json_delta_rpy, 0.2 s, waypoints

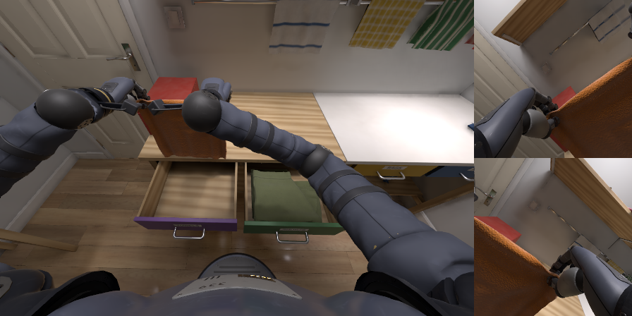R 562 72 442, 52 -2 -85, 85 -3 52, 1, tips 14 42 123, 17 58 125, 4 58 125, -12 52 119, -27 54 109. L 568 297 440, 51 -2 -86, -86 3 -52, 0, tips 17 -44 122, 26 -57 125, 5 -57 125, -12 -49 119, -28 -53 109. Base. Head 0 52. Camera 125 0 731, 62 0 -79, 0 -100 0

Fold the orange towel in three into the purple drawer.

{"right": {"position": {"x": -20.0, "y": 10.0, "z": -60.0}, "rotation": {"roll": 0.0, "pitch": -1.1, "yaw": 0.0}, "grip": 0.00, "thumb": {"thumb_x": 4.9, "thumb_y": 29.2, "thumb_z": -15.5}, "index": {"index_x": 2.2, "index_y": -18.8, "index_z": -8.1}, "middle": {"middle_x": 0.3, "middle_y": -9.5, "middle_z": -4.8}, "ring": {"ring_x": 0.0, "ring_y": -0.2, "ring_z": -0.1}, "little": {"little_x": -0.1, "little_y": 0.9, "little_z": 0.0}}, "left": {"position": {"x": -20.0, "y": 10.0, "z": -60.0}, "rotation": {"roll": -0.3, "pitch": -0.9, "yaw": -0.1}, "thumb": {"thumb_x": 3.0, "thumb_y": -28.8, "thumb_z": -16.1}, "index": {"index_x": -5.8, "index_y": 18.4, "index_z": -8.5}, "middle": {"middle_x": 0.2, "middle_y": 9.0, "middle_z": -4.2}, "ring": {"ring_x": 0.0, "ring_y": 0.3, "ring_z": -0.2}, "little": {"little_x": -0.1, "little_y": 0.1, "little_z": 0.0}}, "base": {"forward": -0.6, "left": 0.0, "turn_left": 0.0}}
